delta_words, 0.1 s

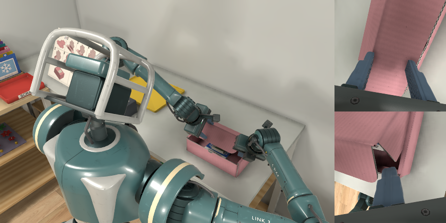R 254 750 744, -13 83 54, 92 30 -24, 0. L 138 722 848, 45 80 40, -46 59 -66, 50. Base. Camera 882, -1 60 80, 100 2 0

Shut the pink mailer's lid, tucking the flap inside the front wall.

R right 1 down 1 tipnear 1 open 1 L left 9 down 31 near 13 tipaway 10 tipright 7 B500500500
